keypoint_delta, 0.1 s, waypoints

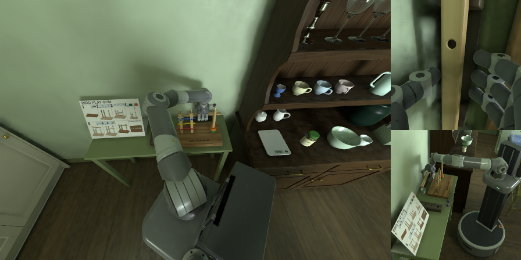R 55 847 829, -2 95 30, 7 30 -95, 44, tips 0 -34 176, 30 33 178, 0 33 178, -30 32 178. Base. Head -62 52. Camera 1694, 0 79 61, 100 0 0

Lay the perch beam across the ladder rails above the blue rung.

R499491511502522461503499447t500500500i500500499m500500500r500500500 B499500500 E504500
